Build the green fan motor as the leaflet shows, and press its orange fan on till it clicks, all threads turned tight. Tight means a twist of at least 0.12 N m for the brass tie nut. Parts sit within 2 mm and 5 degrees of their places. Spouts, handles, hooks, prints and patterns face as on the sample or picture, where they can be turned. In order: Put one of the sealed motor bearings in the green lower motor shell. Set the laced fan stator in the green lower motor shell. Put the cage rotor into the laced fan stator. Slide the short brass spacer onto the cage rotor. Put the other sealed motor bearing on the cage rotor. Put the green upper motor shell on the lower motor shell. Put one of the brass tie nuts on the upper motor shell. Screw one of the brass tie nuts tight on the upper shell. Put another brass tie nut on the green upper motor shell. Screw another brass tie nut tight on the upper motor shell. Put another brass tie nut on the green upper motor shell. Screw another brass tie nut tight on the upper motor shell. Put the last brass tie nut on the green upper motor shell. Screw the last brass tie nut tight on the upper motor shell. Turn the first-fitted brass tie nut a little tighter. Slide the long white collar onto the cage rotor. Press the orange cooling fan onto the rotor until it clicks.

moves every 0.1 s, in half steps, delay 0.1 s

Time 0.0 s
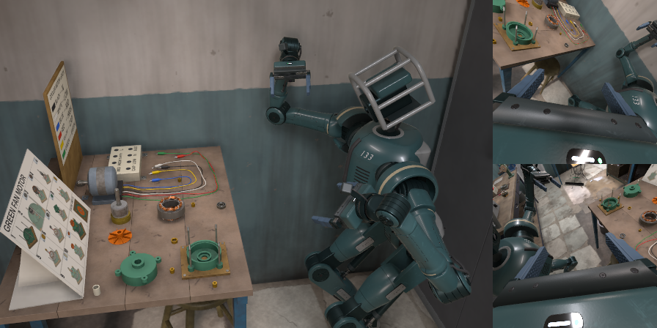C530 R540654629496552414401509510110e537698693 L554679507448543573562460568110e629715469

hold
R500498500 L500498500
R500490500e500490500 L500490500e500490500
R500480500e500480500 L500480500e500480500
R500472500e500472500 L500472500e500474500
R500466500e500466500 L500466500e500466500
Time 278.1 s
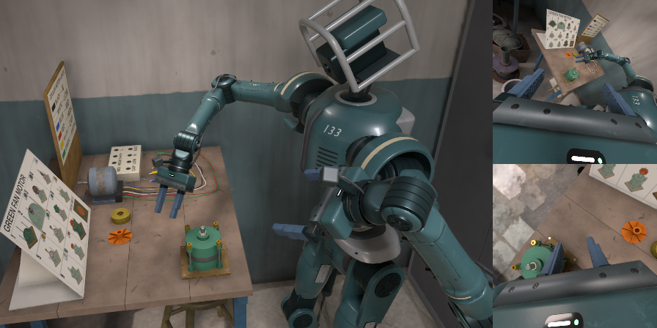C530 R441707531471582451416503554045e486646625 L520617419436543564550460577110e599652394

R413538537506530499500
R413538537506528499500
R413538537504528498500
R415542536504528498500
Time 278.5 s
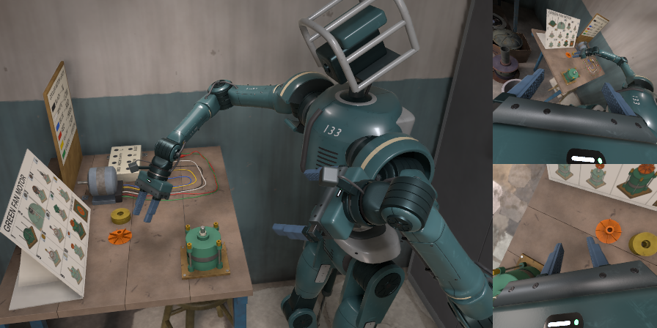C530 R422716539462584461430502572045e483650620 L520617419436543564550460577110e599652394

R422546533505528496500
R436546526504526498500
R452544519503520499500
R473538513503514499500
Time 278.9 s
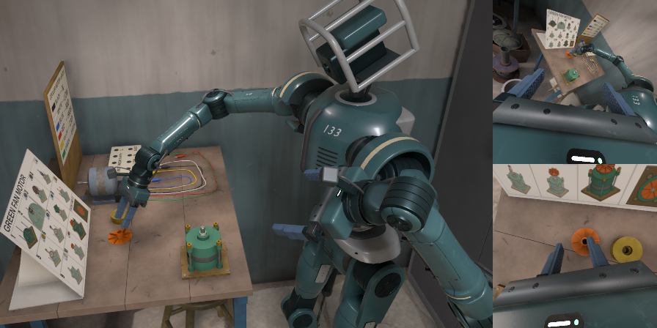C530 R405726547458586472447501585045e479654611 L519617419436543564550460577110e599652394

R487530506503510499500
R496516502
hold
hold
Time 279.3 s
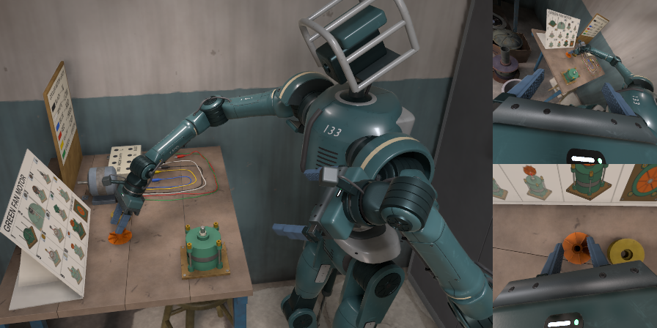C530 R401733549456587477453500588045e478657606 L519617419436543564550460577110e599652394

R500500500
R500502500
R500510500
R502518501500502500500
R502522501e499502494
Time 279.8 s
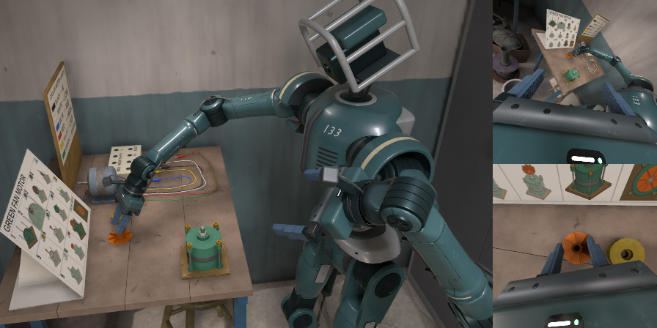C530 R401734549456587477453500588045e478658606 L520617419436543564550460577110e599652394

R500520500500500500487
R498514499
R501512498
R500506500
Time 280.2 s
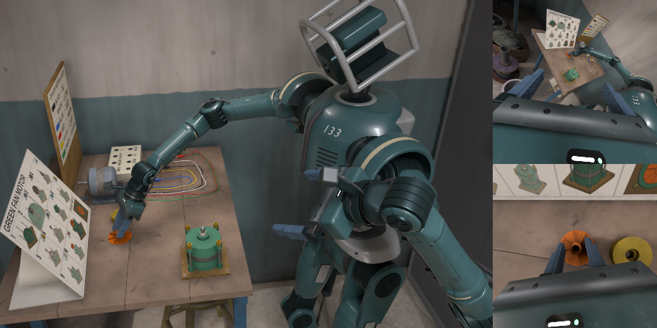C530 R401738549456587477454500589033e477659605 L520617419436543564550460577110e600652394

hold
hold
R500500500500500500482
hold
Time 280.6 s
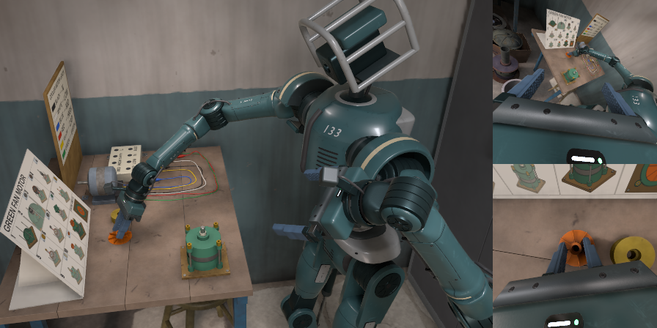C530 R401739549456587477454500589031e477659604 L520617419436543564550460577110e600652394

hold
hold
hold
R500500500500500500493
R500500500500500500504
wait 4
R503486499
R508470495500498500500
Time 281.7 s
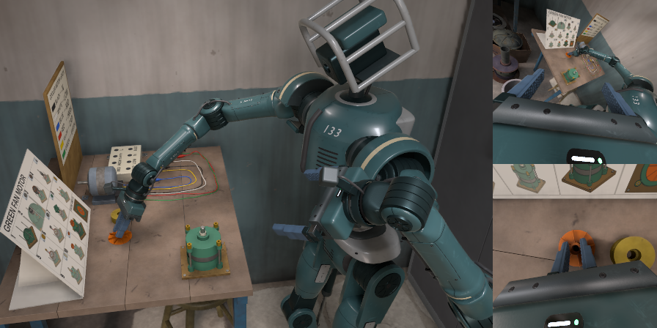C530 R401739549456587477454500589021e477659604 L520617419436543564550460577110e600652394

R524458489500494500500
R542452482500490500500
R561450475500488500500
R575450467500486500500
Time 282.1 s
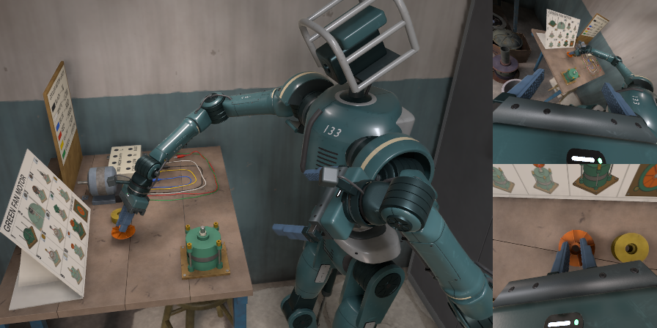C530 R406730546457587476450500587021e478655610 L519617419436543564550460577110e600652394

R585454464500484500500
R586458462500484500500
R587460463501484498500
R587458463501484498500
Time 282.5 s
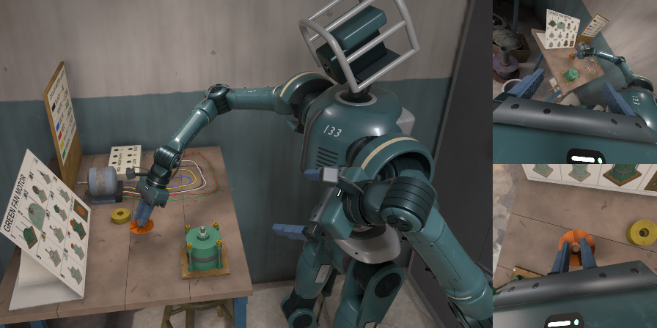C530 R424720539460587471440499580021e481651617 L520617419436543564550460577110e600652394

R587458463500484500500e502480508
R586460462498486499500
R587460463499484497500
R587460463501484498500
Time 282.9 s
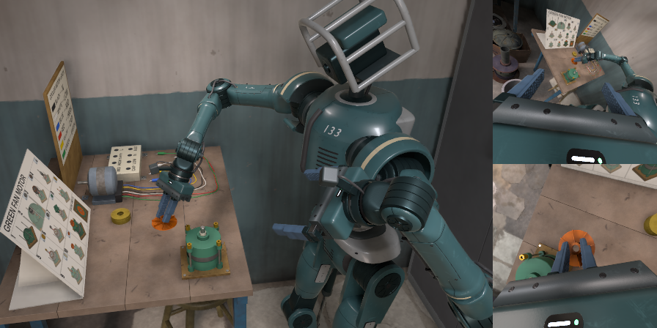C530 R443710530464587466432500573021e482648619 L520617419436543564550460577110e599652394

R585464464500486500500
R582472464500486500500
R569486470500488500500
R552502478500490500500
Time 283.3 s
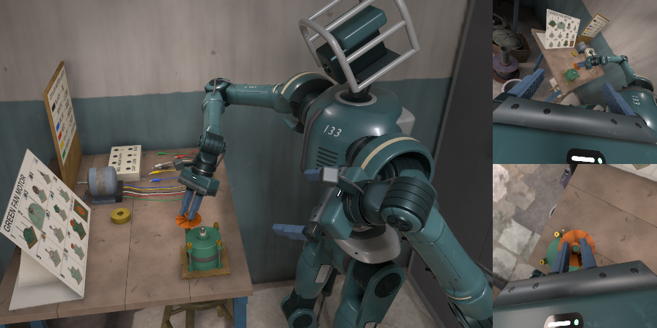C530 R462702522468587462424500565021e481647617 L520617419436543564550460577110e599652394

R532514487
R514518492498496499500
R504512498
hold
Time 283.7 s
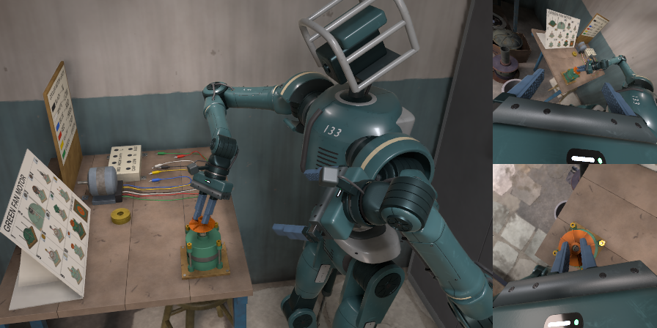C530 R470704519470587460420500560021e479649614 L520617419436543564550460577110e599652394

hold
R500502500
hold
R500504500501498498500
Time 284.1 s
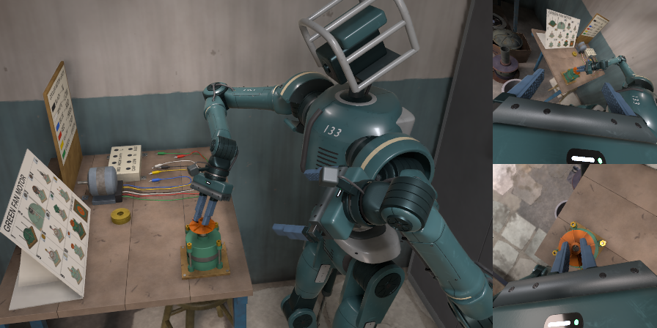C530 R470705519470587460420500560021e480649615 L520617419436543564550460577110e599652394

R499506502
R499508502
R500512500
R500510500502500501500e498500496
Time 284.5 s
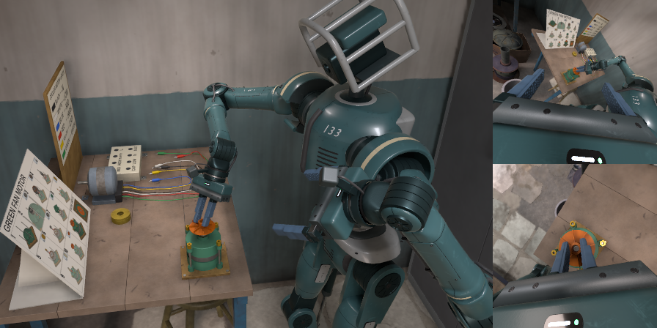C530 R470706519471587460420501560021e480650615 L520617419436543564550460577110e599652394

R502506501e497494498
hold
R500500500
hold
R500502500
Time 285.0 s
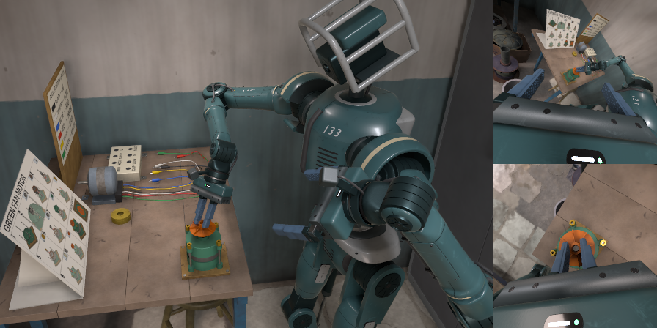C530 R470707519471587461420500560021e479649614 L520617419436543564550460577110e599652394

R500508500
R500512500
R500514500
R500516500
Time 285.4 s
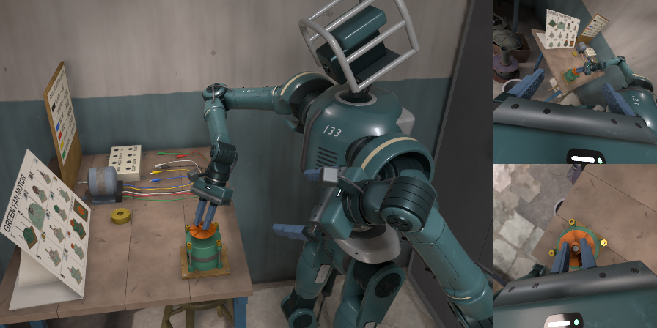C530 R470709519471587461420500560021e480650614 L520617419436543564550460577110e599652394

R500518500
R500522500
R500526500
R500528500
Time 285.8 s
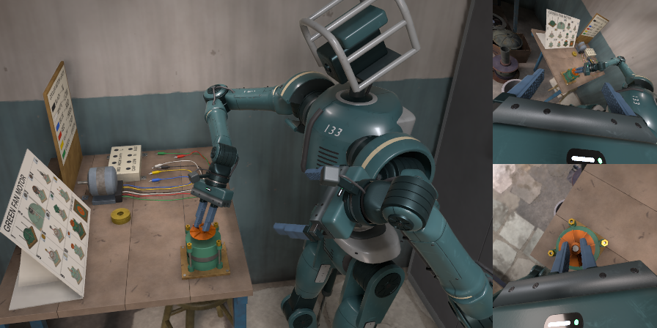C530 R470710519470587460420500559021e480651614 L520616419436543564550460577110e599652394

hold
R500528500
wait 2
R500518500
R500508500
R501504498
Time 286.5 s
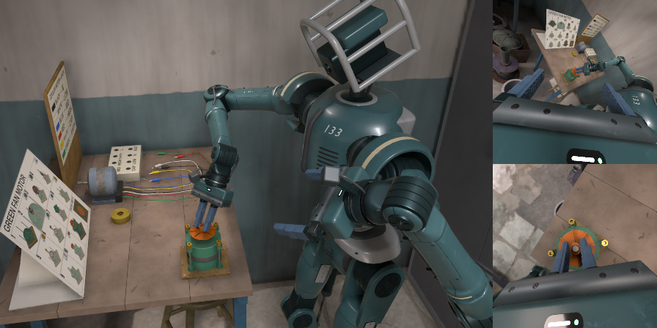C530 R470710519470586460420500560021e480652615 L520617419436543564550460577110e599652394

R501502498501500498512
hold
hold
hold
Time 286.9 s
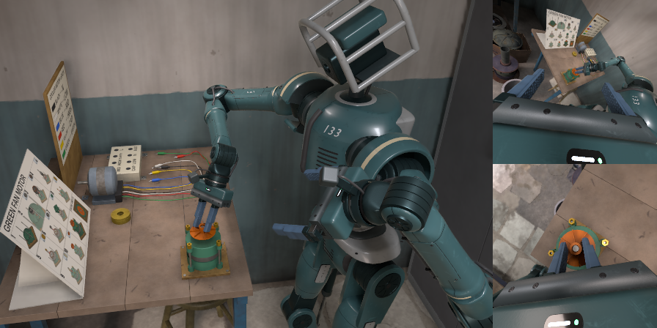C530 R471710519471587460420500560032e480652614 L520617419436543564550460577110e600652394

hold
hold
R500478500
R500452500
R503430502
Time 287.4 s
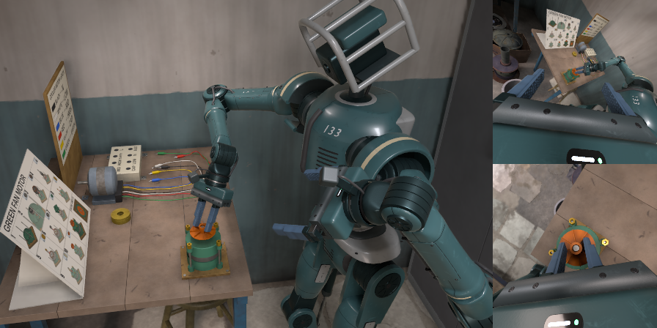C530 R471709519471587461420500560033e480651614 L520617419436543564550460577110e600652394

R507416507500500500540e498456511
R513416517500500500540e504452519
R519426526500500500540
R523448531502500501533
